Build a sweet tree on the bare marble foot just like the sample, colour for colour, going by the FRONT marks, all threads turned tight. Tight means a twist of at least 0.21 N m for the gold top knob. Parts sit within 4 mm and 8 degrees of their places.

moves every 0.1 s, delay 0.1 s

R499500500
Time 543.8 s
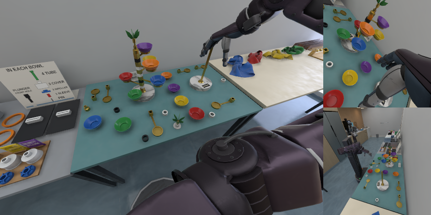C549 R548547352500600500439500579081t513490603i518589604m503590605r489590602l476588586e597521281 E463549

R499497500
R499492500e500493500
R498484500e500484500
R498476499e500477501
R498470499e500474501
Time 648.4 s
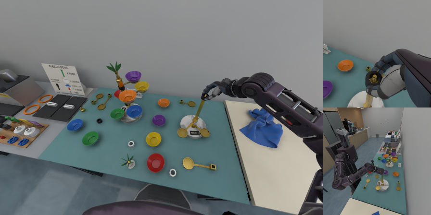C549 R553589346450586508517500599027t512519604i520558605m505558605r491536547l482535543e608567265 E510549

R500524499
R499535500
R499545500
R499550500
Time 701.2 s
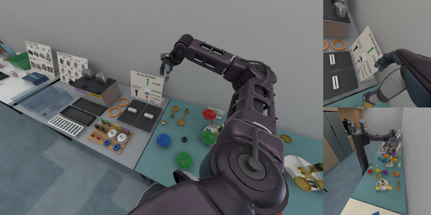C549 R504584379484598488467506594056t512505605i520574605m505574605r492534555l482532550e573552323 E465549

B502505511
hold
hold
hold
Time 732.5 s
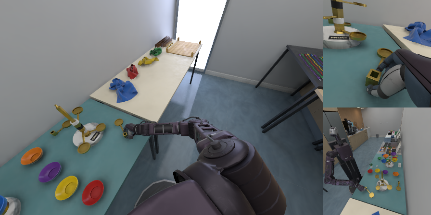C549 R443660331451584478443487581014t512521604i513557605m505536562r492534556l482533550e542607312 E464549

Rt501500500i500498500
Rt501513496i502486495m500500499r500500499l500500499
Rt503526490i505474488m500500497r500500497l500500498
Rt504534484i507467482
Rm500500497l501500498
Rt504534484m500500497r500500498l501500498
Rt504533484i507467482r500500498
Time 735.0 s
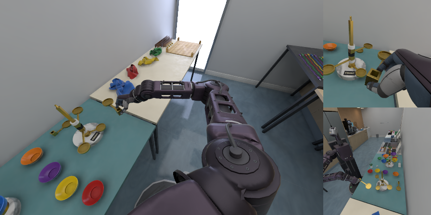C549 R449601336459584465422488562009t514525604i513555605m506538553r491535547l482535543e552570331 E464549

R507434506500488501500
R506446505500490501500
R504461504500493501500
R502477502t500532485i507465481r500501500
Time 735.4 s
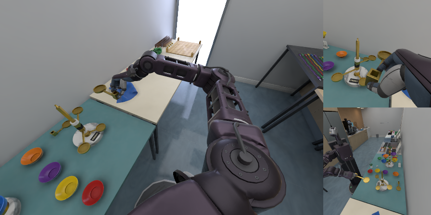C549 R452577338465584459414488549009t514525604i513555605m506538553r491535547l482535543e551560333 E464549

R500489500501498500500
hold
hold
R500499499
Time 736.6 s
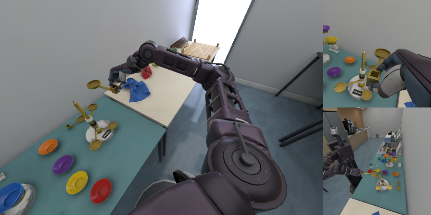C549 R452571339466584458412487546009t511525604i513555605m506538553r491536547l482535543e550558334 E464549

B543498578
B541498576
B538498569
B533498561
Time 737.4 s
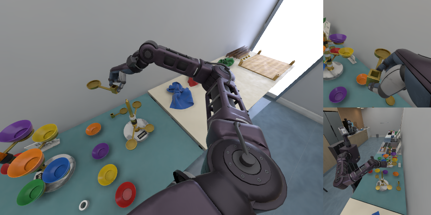C550 R453572338466584458412488546009t511525604i513555605m506538553r491536547l482535543e551558333 E465549

hold
hold
hold
hold
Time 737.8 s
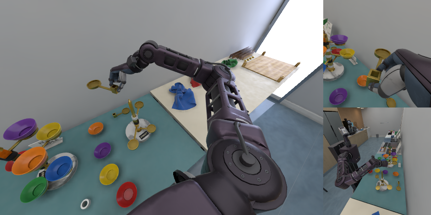C549 R453571339466584458412487546009t511525604i513555605m506538553r491536547l482535543e550558334 E464549

hold
hold
hold
R502500500500497500500
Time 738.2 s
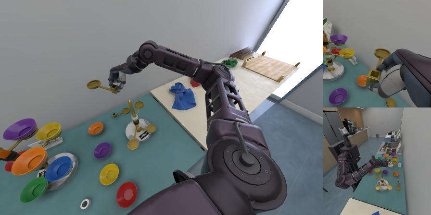C549 R452572339466584458412488546009t511525604i513555605m506538553r491536547l482535543e550558333 E464549

R504502503500493500500
R508505506500487500500
R512507509501482501500
R515511511501478501500t506531485
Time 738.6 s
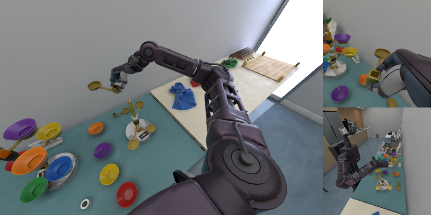C549 R454573340470584455409488539009t511525604i513555605m506538553r491536547l482535543e550559334 E464549

R516513511500476501500
R514513508500478500500e486503503
R511512505500482500500e489497503
R507510502501489500500e495494502
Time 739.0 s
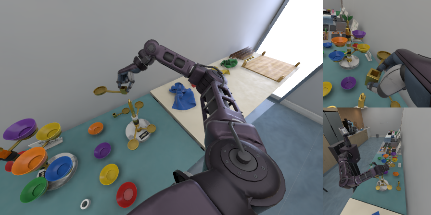C550 R460577344483584448401488512009t515525604i513555605m506538553r491536547l482535543e546562334 E464549

R504507499501494500500e498497501
R501503498t500531485e500499500
hold
hold
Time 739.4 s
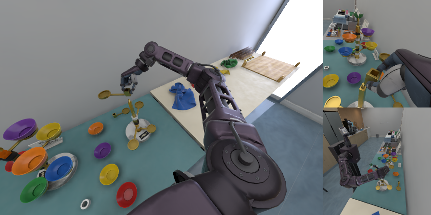C549 R462581345489584447401488501009t516525604i513555605m506538553r491536547l482535543e544561334 E464549

hold
R501500495500500502500t499531485i507465480
R501502492501499504500
R502505488502498507500
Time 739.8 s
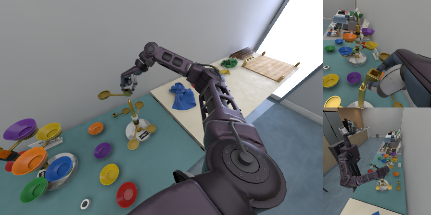C549 R462581345489584447401488501009t516525604i513555605m506538553r491536547l482535543e545561334 E464549

R502507487502498508500
R502509489501499506500
R501509493
R500507497500500502500t499531486
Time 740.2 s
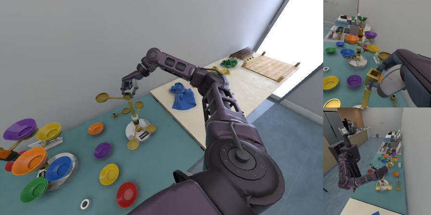C549 R463584341483584449402480498009t515525604i513555605m506538553r491536547l482535543e549564333 E464549

R500505498
R500502499
hold
hold
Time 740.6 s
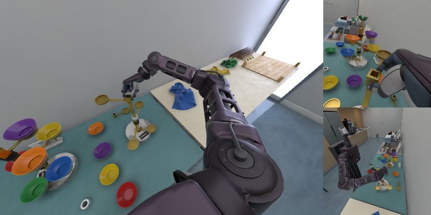C549 R463587340482584449402478498009t511525604i513555605m506538553r491536547l482535543e550566332 E464549

hold
R499500498
R499503498501499500500t506531485
R499505498
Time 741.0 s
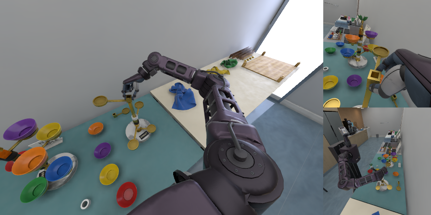C549 R463587340482584449402478498009t509525604i513554605m506538553r491536547l482535543e550566333 E464549

R500506498
R500505498500500500500
R500505499
R500506499
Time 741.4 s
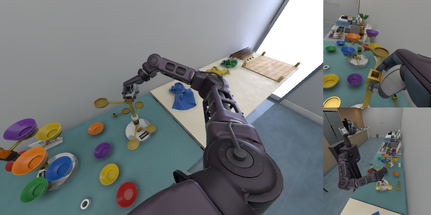C549 R463589340483584449402479497009t511525604i513554605m506538553r491536547l482535543e549567333 E464549

hold
R499498499
hold
hold
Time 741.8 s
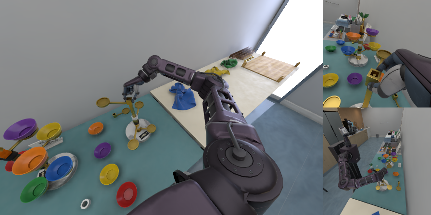C549 R463590340483584449402479498009t513525604i513555605m506538553r491536547l482535543e549567332 E464549

hold
R500498499
hold
R500499499
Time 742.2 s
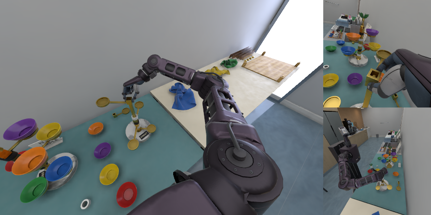C549 R463590340483584449402479498009t513524604i513554605m506538553r491536547l482535543e549567332 E464549

R500501500
R500502500
R500502500
R500501499500501500500
hold
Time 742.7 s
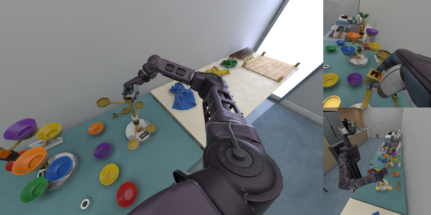C549 R463590340483584449402479498009t514524604i513555605m506538553r491536547l482535543e549567333 E464549

hold
R500503500
R501509500501499501500
R501519500
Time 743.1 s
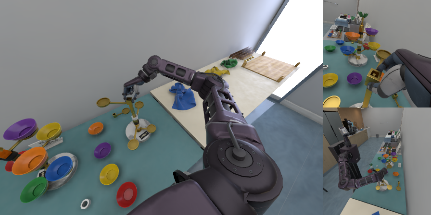C549 R463591340483584449402479499009t514525604i513555605m506538553r491536547l482535543e550568332 E464549

R501529500
R501538500
R501541500
R500540499
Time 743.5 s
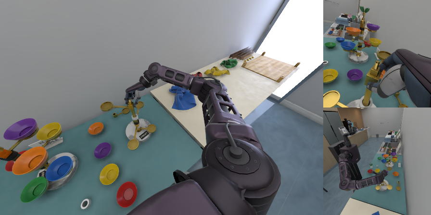C549 R463602341483584449402479498009t514525604i513555605m506538553r491536547l482535543e549574331 E464549

R500536499t500530486
R501527499e498510497
R501519500e499506498
R501511500e499503499
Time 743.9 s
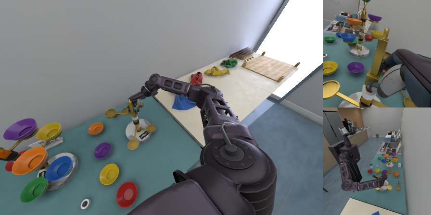C549 R463614340483584449402479498009t514525604i513555605m506538553r491536547l482535543e548578330 E464549

R501506500e500502499
hold
hold
hold
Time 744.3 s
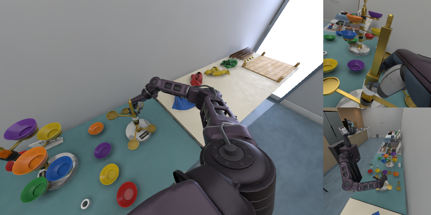C549 R463617341483585449402479498009t514525604i513555605m506538553r491536547l482535543e548579330 E464549

R500499499
Rt499530486
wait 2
R500500499t499519493i504477490
Rt500503499i501496499
R501501500t500498500i500502500
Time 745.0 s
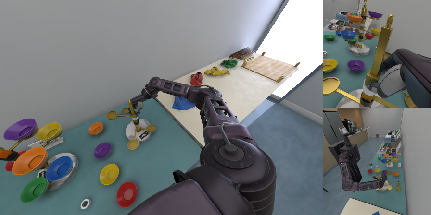C549 R463617340483585449402479498009t514524604i512555605m506538553r491536547l482535543e548579330 E464549

Rt500496500i501503500
Rt499492500i500506499m500500501r500499501l500500501
Rt499486501i501513500m500499505r500498503
Rt499489501i500511500m500500505r500499505l500498504
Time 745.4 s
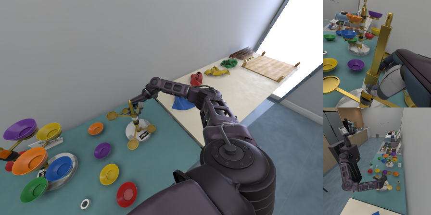C549 R463618341482585449402478498018t514519604i513561605m506537554r491535548l482535543e548579329 E464549

Ri500505500m500500505l500499503
Rt499498500m500500505r500500502l501499504
Rr500500502l501499503
Ri500499500
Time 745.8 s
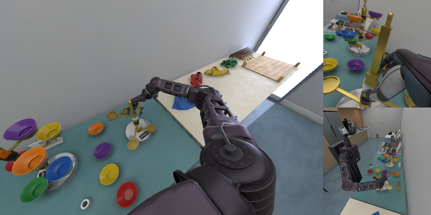C549 R463618341482584449402478498031t513510604i513569605m506537561r491534552l482533547e548579329 E464549

Rr500500502
Rr500500502l500500501
hold
R499498500l500500501
R499496503
R498491508
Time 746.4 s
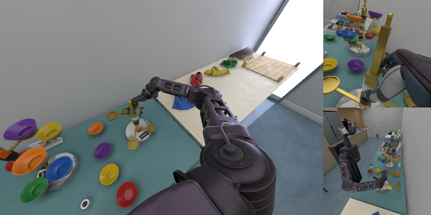C549 R463617341482584449402478498031t513510604i513569605m506537562r491534555l482533550e548579329 E464549

R497486515
R496479519
R496471521500501499500
R496461517
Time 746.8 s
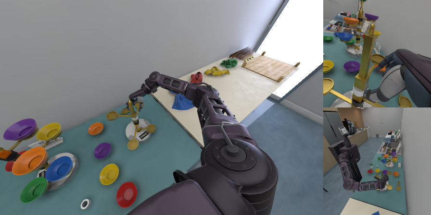C549 R462610348483584449402478498031t513510604i513569605m506537562r491534555l482533550e543576331 E464549

R496451509500502499500
R496442499e503473506
R497435491500502499500
R497430486500502499500
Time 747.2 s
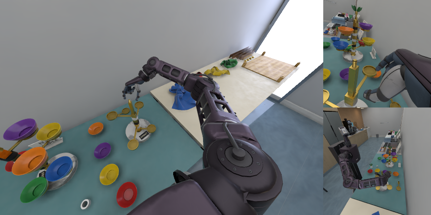C549 R461593350482585450402479500031t513510604i513569605m506537562r491534555l482533550e542570333 E464549

R497430484500503499500
R497430483
R497432481499503500500e501466503
R495439475499504499500e504463500
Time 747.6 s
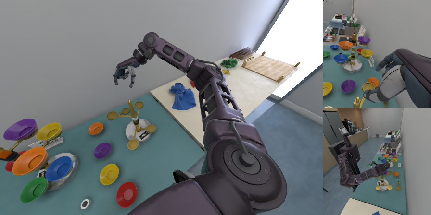C549 R460568345482585450402480503031t513510604i513569605m506537562r491534555l482533550e544559335 E464549

R494451466499506498500e509468498
R492465455500507498500
R490480443499509498500
R488490435499510497500
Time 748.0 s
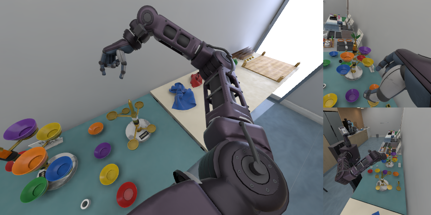C549 R457550329479585452402483512031t513510604i513569605m506537562r491534555l482533550e547546334 E464549

R487496430499511497500
R485499428499512497500
R482500429498513497500
R478500431497513496500e471468499
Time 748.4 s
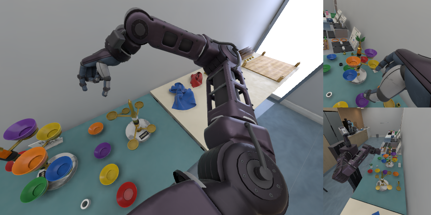C549 R452549307476586454404487525031t513510604i513569605m506537562r491534555l482533550e547541334 E464549

R472499433497514496500
R467500436497514496500
R462500439497515497500
R461504443497515497500
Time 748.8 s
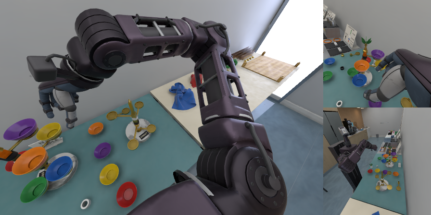C549 R442549283473586456409493541031t513510604i513569605m506537562r491534555l482533550e532528333 E464549

R464512450497513497500
R471525459497511498500
R479540470498508499500e452506486
R486553481499506499500e461520493
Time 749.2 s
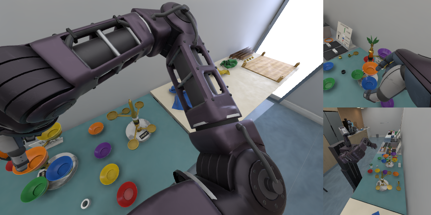C549 R430555266469585458417497555031t513510604i513569605m506537562r491534555l482533550e507519326 E464549

R492563488e467534499
R494568492499502500500e471546501
R496572493e476552503
R496572493499502500500e477556498
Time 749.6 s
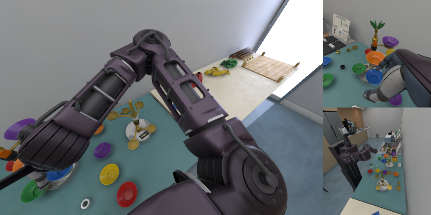C549 R426579261468585458419499559031t513510604i513569605m506537562r491534555l482533550e494530324 E464549

R496572493e481559496
R496571493500502500500
R496571494
R496571494500502500500
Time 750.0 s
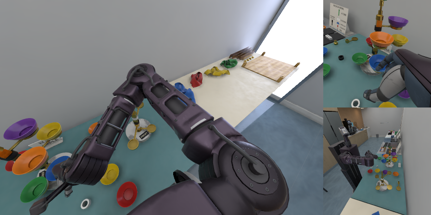C549 R425605259467585458420499560031t513510604i513569605m506537562r491534555l482533550e487551323 E464549

R496572493e500560487
R497569493500502500500e502554485
R497562494e509554485
R497552496e515553485
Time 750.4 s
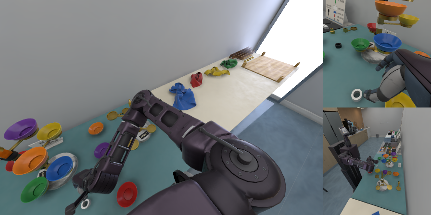C549 R423632256467585458421500562031t513510604i513569605m506537562r491534555l482533550e486574319 E464549

R498537497500501499500e514539488
R499523499e508522492
R499511499
hold
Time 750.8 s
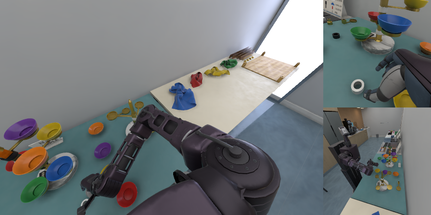C549 R423645255467585459422500563031t513510604i513569605m506537562r491534555l482533550e490589314 E464549

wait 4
R499500500
hold
hold
hold
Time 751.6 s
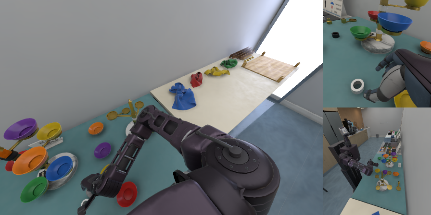C549 R422645256467585459422500563031t513510604i513569605m506537562r491534555l482533550e490590314 E464549

hold
Rt500497501i501505501m499500507
Rt500490501i503510501m498507524
Rt500484499i505517499m499529538
Rt500484498i505512499m500548533
Ri504509498m501543517
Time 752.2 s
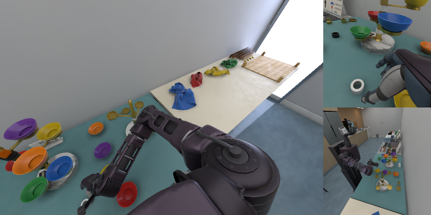C549 R422645256467585459422500563058t513497605i517583606m503553596r491534555l482533550e490590314 E464549

Rm502524503
Rm501510500
hold
hold
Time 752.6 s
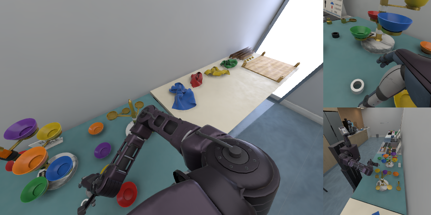C549 R422645256467585459422500563081t513490603i520589604m505588605r491534555l482533550e490590314 E464549

R499502498t500509501i500487501m500490500
R498505497t500511501i500484501m500488500
R496511494t500514501i500487501m500489500
R494515492t500512500i500495500m500488500e500515488
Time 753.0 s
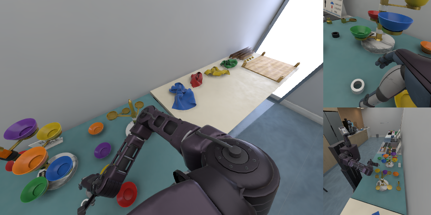C549 R422646255467585459422500563066t513499604i520575605m505579606r491534555l482533550e490591313 E464549

R492517490500500501500t500505500i500495500m500495500e503521485
R492518489t500505500m500495500
R492519490t500505500i500498500m500498499
R492519490t501516499i500495500m500493499r500500498l500501498
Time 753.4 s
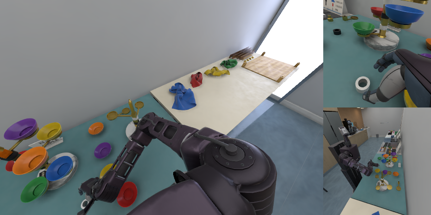C549 R420652252466585459422500563051t513507605i520570605m505572606r491534555l482533550e491597308 E464549

R493518491t500504500i500497500m500497500r500499500l501500500
R494515492t500497500i500501500m500500501
R495511494i500502500m500502500r500500501l500500501
R497508496
